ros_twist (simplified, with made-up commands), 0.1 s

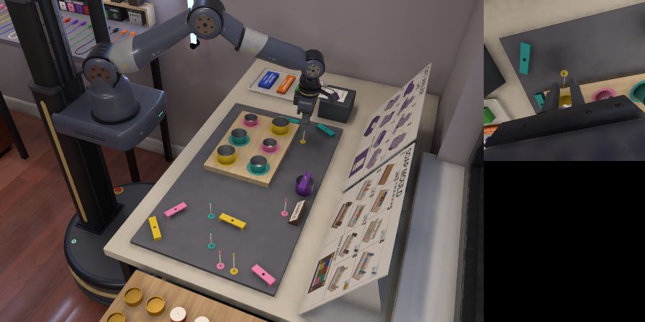R 664 205 90, 0 0 -100, 8 -100 0, 22. Base. Camera 915 -949 971, -29 69 -67, 92 38 0

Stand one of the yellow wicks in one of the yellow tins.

twist: {linear: {x: 0.000, y: 0.001, z: -0.017}, angular: {x: 0.00, y: 0.00, z: 0.00}}
gripper: {position: 0.022}
cmd_vel: {linear: {x: 0.000, y: 0.000}, angular: {z: 0.00}}
